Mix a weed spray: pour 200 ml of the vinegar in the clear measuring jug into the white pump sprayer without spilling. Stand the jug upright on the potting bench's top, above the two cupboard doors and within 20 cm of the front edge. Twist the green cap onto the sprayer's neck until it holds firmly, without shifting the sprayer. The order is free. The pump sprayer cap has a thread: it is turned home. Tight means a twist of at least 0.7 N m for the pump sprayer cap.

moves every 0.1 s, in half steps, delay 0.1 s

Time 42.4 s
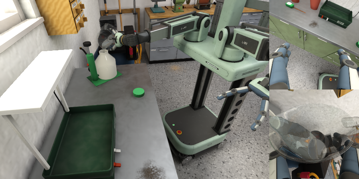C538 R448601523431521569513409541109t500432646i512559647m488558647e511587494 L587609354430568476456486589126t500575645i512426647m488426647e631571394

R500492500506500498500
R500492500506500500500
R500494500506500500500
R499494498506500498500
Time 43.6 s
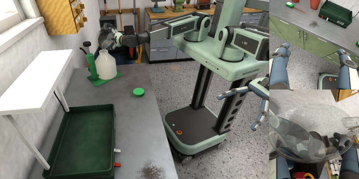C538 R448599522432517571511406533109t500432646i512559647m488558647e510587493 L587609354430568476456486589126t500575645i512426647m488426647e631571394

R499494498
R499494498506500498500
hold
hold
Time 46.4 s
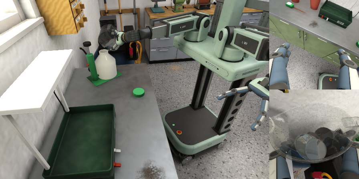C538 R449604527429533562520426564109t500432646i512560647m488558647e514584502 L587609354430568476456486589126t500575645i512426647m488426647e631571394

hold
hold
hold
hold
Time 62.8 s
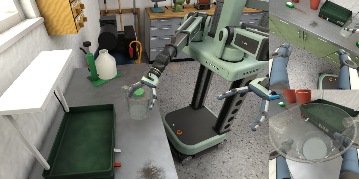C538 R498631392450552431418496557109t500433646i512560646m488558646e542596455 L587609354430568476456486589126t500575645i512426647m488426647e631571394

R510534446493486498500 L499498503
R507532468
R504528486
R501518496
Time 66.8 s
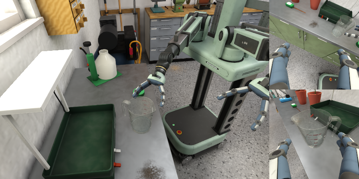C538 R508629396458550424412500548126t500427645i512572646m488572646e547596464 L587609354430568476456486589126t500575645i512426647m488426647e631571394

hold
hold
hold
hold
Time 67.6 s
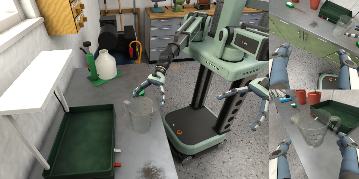C538 R508629396458550424412500548126t500427645i512572646m488572646e547596464 L587609354430568476456486589126t500575645i512426647m488426647e631571394

hold
hold
Lt500501500i500499500m500499500
Lt500507496i500493497m500493497
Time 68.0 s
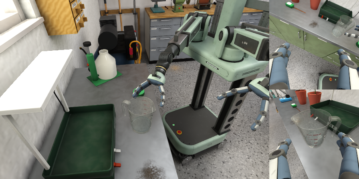C538 R508629396458550424412500548126t500427645i512572646m488572646e547596464 L587609354430568476456486589126t500575645i512426647m488426647e631571394

Lt500516490i500483491m500483491
Lt500524483i500476485m500476485
Lt500522483i500478485m500478485
Lt500514488i500486489m500486489
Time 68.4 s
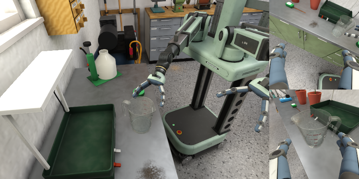C538 R508629396458550424412500548126t500427645i512572646m488572646e547596464 L587609354430568476456486589126t500589637i512412640m488412640e631571394

Lt500505494i500493494m500493494
Lt500501498
hold
hold
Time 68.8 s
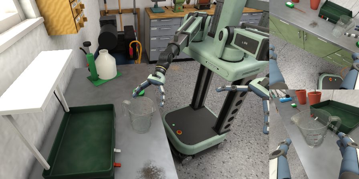C538 R508629396458550424412500548126t500427645i512572646m488572646e547596464 L587609354430568476456486589126t500602626i512398629m488398629e631571394

hold
hold
R496502520500496500500t500507500i500492500m500492500
R492508540503492501500t500513500i500487500m500487500
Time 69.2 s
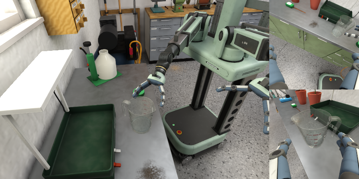C538 R508629396458550424412500548126t500427645i512572646m488572646e547596464 L587609354430568476456486589126t500602626i512398629m488398629e631571394

R486516568503486503500t500512500i500488500m500488500
R481522588505482503500t500509500i500488500m500489500
R478528606508478504500t500506500i500495500m500495500
R474530620508474504500t500505500i500495500m500495500
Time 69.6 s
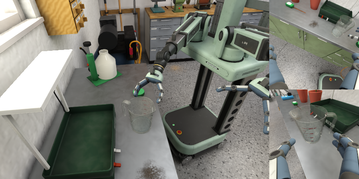C538 R507632404462550422410498543101t500440645i512558646m488558647e545597472 L587609354430568476456486589126t500602626i512398629m488398629e631571394

R475532628508472506500t500505500i500496500m500496500
R472532633508470506500t500503502i500491501m500492501
R474534633508470506500t500501500i500498500m500498500
R473532629508472506500t500501500i500497500m500497500
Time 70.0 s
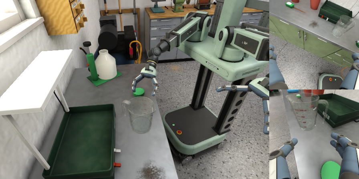C538 R503637423472553420405494530090t500445646i512552647m488553647e538600489 L587609354430568476456486589126t500602626i512398629m488398629e631571394

R476530619508474506500t500516500i500489500m500488500
R478526606508476506500t500501500i500502500m500501500
R483520583506482504500
R486514561505486503500t500493499
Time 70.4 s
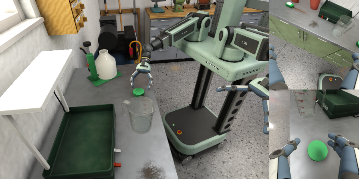C538 R499642444483556419401490514077t500452646i512547647m488546647e530603508 L587609354430568476456486589126t500602626i512398629m488398629e631571394

R492510539
hold
hold
hold
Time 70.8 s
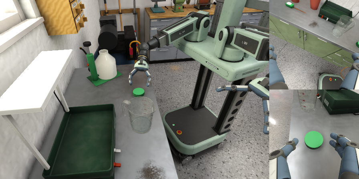C538 R498644450486557419401489509087t500447646i512552647m488551647e528603511 L587609354430568476456486589126t500602626i512398629m488398629e631571394

hold
hold
hold
hold
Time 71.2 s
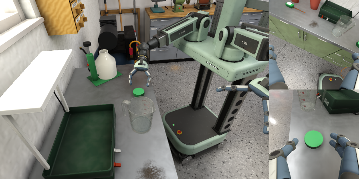C538 R498644450486557419401489509087t500447646i512552647m488551647e528603511 L587609354430568476456486589126t500602626i512398629m488398629e631571394

hold
hold
hold
hold
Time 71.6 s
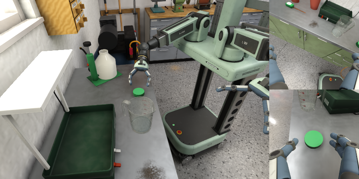C538 R498644450486557419401489509087t500447646i512552647m488551647e528603511 L587609354430568476456486589126t500602626i512398629m488398629e631571394

hold
hold
hold
hold
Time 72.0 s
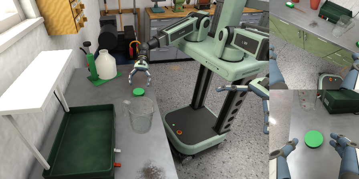C538 R498644450486557419401489509087t500447646i512552647m488551647e528603511 L587609354430568476456486589126t500602626i512398629m488398629e631571394

hold
R498506494 Lt500495504i500506503m500506503
R498514488
R498524480 Lt500495504i500505503m500505503
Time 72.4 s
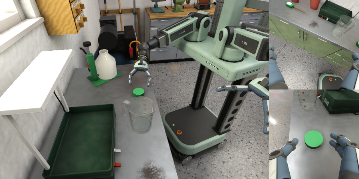C538 R498644450486557419401489509087t500447646i512552647m488551647e528603511 L587609354430568476456486589126t500601626i512399630m488399630e631571394

R496530476 Lt500496504i500505503m500505503
R495534472
R496534474 Lt500497503
R495530478 Lt500498501i500502501m500502501
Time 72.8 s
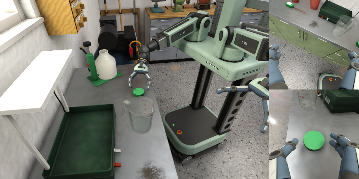C538 R498649446486557419401489509087t500447646i512552647m488551647e527608507 L587609354430568476456486589126t500595632i512407634m488407634e631571394

R497522484 Lt500493505i500507504m500507504
R499512490 Lt500497502i500502501m500502501
R498506494 Lt500500501i500499499m500499499
hold
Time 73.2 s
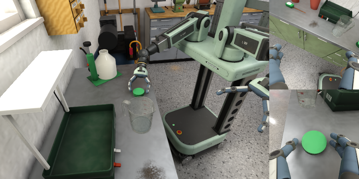C538 R497653444486557419401489509087t500447646i512552647m488551647e526610505 L587609354430568476456486589126t500591635i512411637m488411637e631571394

Lt500502499
hold
hold
hold
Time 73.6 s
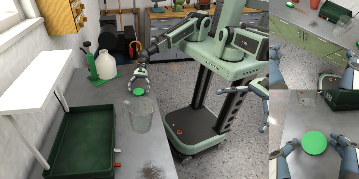C538 R497653443486557419401489509087t500447646i512552647m488551647e526611505 L587609354430568476456486589126t500593634i512408635m488408635e631571394

hold
L498496501
hold
hold
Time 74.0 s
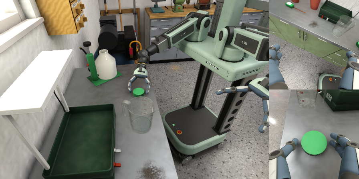C538 R497653443486557419401489509087t500447646i512552647m488551647e526611505 L587609354430568476456486589126t500593634i512408635m488408635e631571394

L499498503
hold
hold
Rt500510500i500493500m500494500
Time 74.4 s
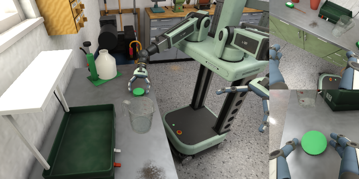C538 R497653443486557419401489509087t500447646i512552647m488551647e526611505 L587608354430568476456486589126t500593634i512408635m488408635e631571394

Rt500515500i500489500m500489500
Rt500513500i500489500m500489500
Ri500490500m500490500
Ri500495500m500495500
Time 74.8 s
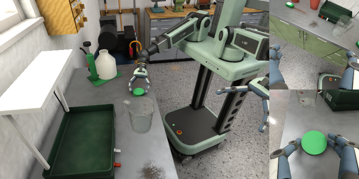C538 R497653443486557419401489509065t500460646i512542647m488542647e526611505 L587609354430568476456486589126t500593634i512408635m488408635e631571394

Rt500491500i500500499m500500499
Rt500496500i500498500m500498500
Rt500502499i500495499m500495499
R501496502t500512499i500489499m500488499 L494498502500502500500
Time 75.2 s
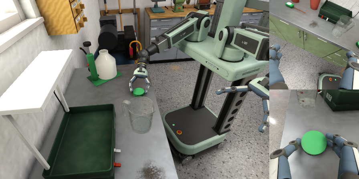C538 R497653443486557419401489509068t500455646i512539646m488541647e526611505 L587609354430568476456486589126t500593634i512408635m488408635e631571394

R499486503i500490499 L480498511500506500500
R497472505t500511499i500491499m500488499 L461498521500512500500
R490460509t500511499i500494500m500486499 L438496535501520497500
R483450518t500509499m500487499 L419496548501526497500
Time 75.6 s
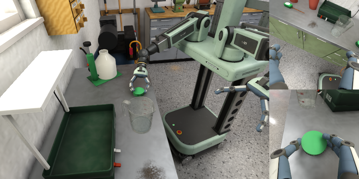C538 R497651444486557419401489509057t500459645i512528645m488539647e526608506 L583609356430568479459486590126t500593634i512408635m488408635e628571394

R471442528500498500500t500506499i500500501m500489499 L400494560501532496500
R462438538t500504500i500503501m500490499 L388494568501534497500
R452434545500496500500t500502500i500504500m500491499 L382494576501534497500
R447434551t500502500i500504500m500492499 L381492581501534497500
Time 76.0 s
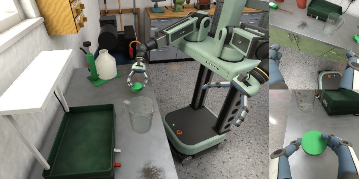C538 R494643447486558419401489508056t500459645i512527646m488539647e523603508 L570608364429569489472486595126t500593634i512408635m488408635e619570395

R444434554t500502500i500503500m500493499 L385492586499532498500
R443434557500498500500 L386492588499530496500
R443432557500496500500t500507499i500498500m500490499 L389492591499528498500
R445430556t500510499i500496500m500489499 L390494595499526498500
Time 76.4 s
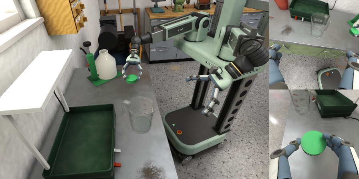C538 R484632456488558419401489507060t500457646i512531646m488538647e513593516 L550607379429571503490487599126t500593634i512408635m488408635e601568400

R444428554t500511498i500495499m500488498 L393496598497524499500
R444428554500498500500t500510499i500497499m500489499 L396498601498522501500
R444430554500496500500t500507500i500501500m500490499 L399498604498520501500
R444430554t500504500m500491499 L402500606499518503500
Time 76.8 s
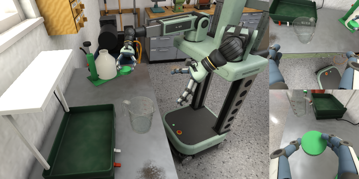C538 R476621464489558419401489505056t500459645i512526645m488539647e505584522 L533607394431571511503488599126t500593634i512408635m488408635e588568409

R445432556500496500500t500503500i500504501m500492499 L403502608499516503500
R445434556t500502500 L405506609497516503500
R443438558500496500500t500502500i500503501m500493500 L408510610497516505500
R440440560t500503500i500502500 L408512612497516505500
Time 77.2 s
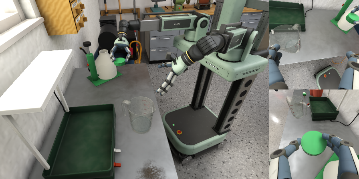C538 R467611473491558419401489503059t500458646i512530646m488539647e496576529 L518608411431571516512489599126t500593634i512408635m488408635e576569419

R438446562t500506499i500499499m500491499 L410516611498514507500
R434450564500496500500t500509499i500497499m500490499 L413520613498514507500
R433462566i500496499m500489498 L415524612497512509500
R431470567500496500500i500498500 L417528613497512511500
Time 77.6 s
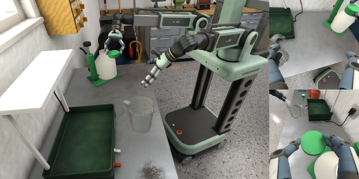C538 R458604481492558419401489502058t500458645i512529646m488538647e488571535 L506610426431569520519491598126t500593634i512408635m488408635e568571428

R430484569t500507500m500491499 L417532611498512513500
R432494569500498500500t500505500i500502501m500492499 L419538613500514513500
R438502562498498501500t500504500i500503501 L418542611501514515500
R448508553498498501500t500503500m500493500 L420546610501514516500
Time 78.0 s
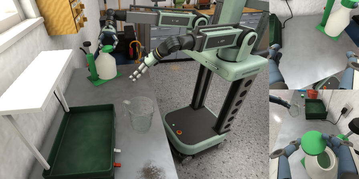C538 R448600492494558419401489500057t500458646i512528646m488538647e476568543 L492615444428566524526493596126t500593634i512408635m488408635e559577439

R461510540i500502500 L422550608501514516500
R472510530t500504500 L421552606502514518500
R483506518t500506499i500499499m500491498 L422558603502516518500
Rt500508499i500498499 L424560603502516520500
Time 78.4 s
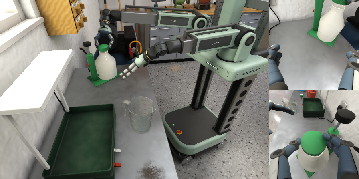C538 R440602500494557418401489499059t500458646i512530646m488538647e468569551 L478623463425558531535496594126t500593634i512408635m488408635e547588452

Ri500497499m500490498 L425564600504516520500
Ri500498500 L428566595504516520500
Ri500499500m500490499 L433562585506516519500
Rt500506499i500501500m500491499 L442556574506514517500
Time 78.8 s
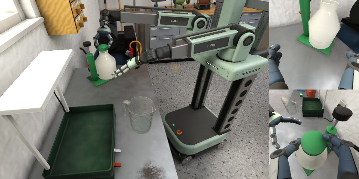C538 R439602501494557418401488499057t500458645i512528646m488538647e468570551 L466633479422550539543498590126t500593634i512408635m488408635e537601460

Rt500505500m500492500 L455544557504510513500
Rt500504500i500502501 L469532542503508510500
Rt500503500i500502501m500493500 L483518525
Rt500504500m500492499
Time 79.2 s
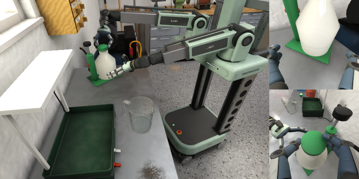C538 R439602501494557418401489499059t500458645i512529646m488538647e468570551 L459640488421543544549499587126t500593634i512408635m488408635e531609464

Rt500506500i500499500m500491499
Rt500507499 L500498500
Ri500498499
hold
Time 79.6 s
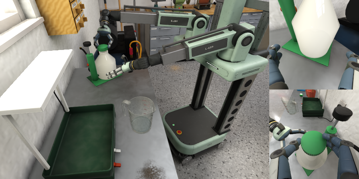C538 R439602501494557418401489499058t500458645i512529646m488538647e468570551 L458641489421542545549500587126t500593634i512408635m488408635e530609464

Rt500505500
Rt500504500i500502500m500492499
R501498497m500493499
R503496497t500504500 L501498497
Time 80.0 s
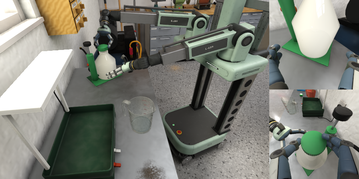C538 R439602501494557418401489499058t500458645i512528646m488538647e468570551 L458641489421542545549500587126t500593634i512408635m488408635e530609464

Rt500506500i500500501m500492499
Rt500508499i500498500m500490498
Rt500510499i500497500m500489498
Rt500509499
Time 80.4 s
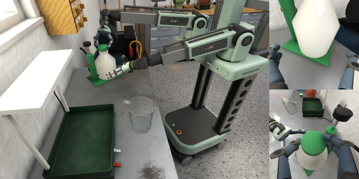C538 R439602500494557418401489499058t500458645i512529646m488538647e468569551 L458641489421542545549500587126t500593634i512408635m488408635e530609464

Rt500507500i500499500m500490499
Rt500504500i500502500m500492499
R500502500t500503500i500503500m500493499 L497500503
R500510500t500503500 L488506508
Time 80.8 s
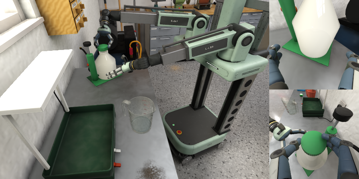C538 R439602500494557418401489499058t500458646i512528646m488538647e468569551 L458641489421542545549500587126t500593634i512408635m488408635e530609464

R500516500 L475512514
R500522500t500507499i500499500m500491499 L466518519
R500524500t500510499i500496500m500489499 L461520521
R500524500t500512499i500495500m500488499 L459520524
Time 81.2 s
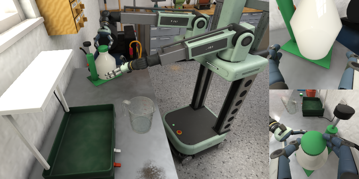C538 R439605500494557418401489499059t500458646i512530646m488538647e468572551 L454643491421542545549499587126t500593634i512408635m488408635e526611466

R500522500t500510499 L463518521
R500520500t500507500i500500499m500490499 L466516519
R500516500t500504500i500503500m500491499 L471514516
R502512499t500503500i500504501m500492499 L475512514
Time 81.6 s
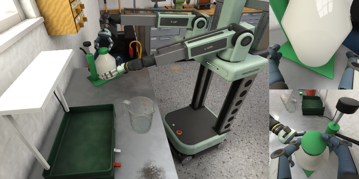C538 R439608500494557418401489499056t500459646i512526646m488539647e468574551 L449646494421542545549500587126t500593634i512408635m488408635e521613468

R502508499t500502500i500504501 L480510511
Rm500493499 L484508509
Rt500506499i500500499m500492499
Rt500508499i500498499m500491499
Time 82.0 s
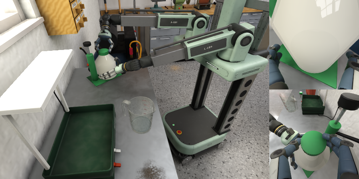C538 R439610501494557418401488499059t500457646i512530646m488538647e468576551 L445648496421542545549500587126t500593634i512408635m488408635e517616470

Rt500510499i500497500m500490499 L498498501
Rt500509499i500498500m500489499
Rt500508499m500490499
Rt500506500i500501500m500491499
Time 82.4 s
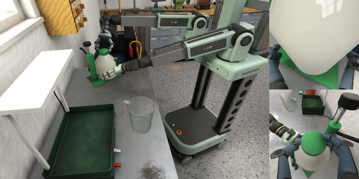C538 R439610500494557418401488499057t500458645i512528646m488538647e468576551 L445648496421542545549500587126t500593634i512408635m488408635e517616470

Rt500504500i500503500m500493499 Lt500498501i500501501m500501501
Rt500503500 Lt500487509i500512509m500512509
Rt500503500
Rt500506499i500499500m500492499 Lt500489508i500512508m500512508
